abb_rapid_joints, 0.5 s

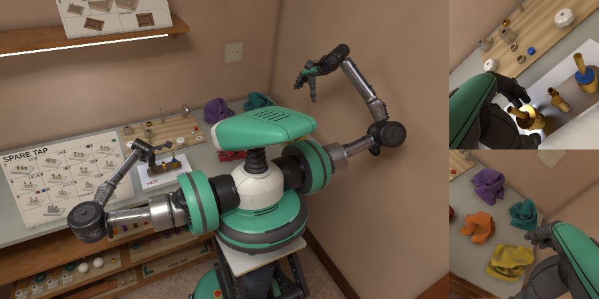R joints 52 108 10 113 113 -97 25, 330 -371 388, 0 0 -100, 100 0 0, 96, tips 15 -12 123, 21 106 124, 4 106 125, -13 107 122, -28 104 102. L joints 99 86 -88 127 67 -63 43, 476 291 83, 0 0 -100, -100 8 0, 45, tips 15 -17 125, 24 -77 126, 6 -77 125, -10 -41 59, -22 -40 54. Torso joints 212. Base. Camera -438 318 920, 69 -29 -66, -39 -92 0
T_ROB_R: MoveAbsJ [51.8,108.0,10.4,112.5,112.8,-97.3,24.7], vmax, fine, tool0;
T_ROB_R: g_MoveTo 96.0;
T_ROB_R: Set_thumb [15.0,-12.1,123.1];
T_ROB_R: Set_index [21.1,105.7,124.2];
T_ROB_R: Set_middle [4.0,106.3,125.3];
T_ROB_R: Set_ring [-12.5,106.7,121.6];
T_ROB_R: Set_little [-28.1,104.4,102.2];
T_ROB_L: MoveAbsJ [99.3,85.5,-87.7,127.1,67.4,-63.2,42.7], vmax, fine, tool0;
T_ROB_L: g_MoveTo 44.7;
T_ROB_L: Set_thumb [15.4,-17.1,124.7];
T_ROB_L: Set_index [23.5,-76.9,125.6];
T_ROB_L: Set_middle [5.7,-76.8,125.3];
T_ROB_L: Set_ring [-10.2,-41.2,59.4];
T_ROB_L: Set_little [-22.0,-40.2,53.7];
Set_torso [211.5];
Set_base [0.0,0.0,0.0];

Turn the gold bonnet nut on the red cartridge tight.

T_ROB_R: MoveAbsJ [51.8,108.1,10.5,112.6,112.8,-97.3,24.7], vmax, fine, tool0;
T_ROB_R: Set_thumb [14.9,-12.0,123.1];
T_ROB_L: MoveAbsJ [101.1,67.5,-89.6,124.7,55.9,-101.4,103.1], vmax, fine, tool0;
T_ROB_L: g_MoveTo 43.5;
T_ROB_L: Set_thumb [15.3,-17.4,124.8];
T_ROB_L: Set_index [23.7,-75.4,125.6];
T_ROB_L: Set_middle [6.0,-76.3,125.2];
T_ROB_L: Set_ring [-9.8,-40.2,65.1];
T_ROB_L: Set_little [-21.5,-39.6,59.3];
Set_base [-0.1,0.0,0.0];
